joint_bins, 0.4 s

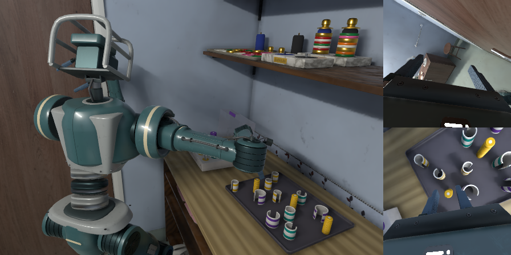R joints 85 107 -96 121 -120 75 83, 311 -558 102, 20 -38 -90, -89 -46 -1, 41. L joints 67 -15 -1 115 44 110 107, 243 329 451, -49 75 -44, 45 -22 -87, 110. Torso joints 347. Base. Camera -659 -573 667, 88 30 -36, 32 -95 1

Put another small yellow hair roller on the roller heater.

126 127 125 127 126 124 130 95 128 128 128 128 128 128 128 255 128 128 128 128
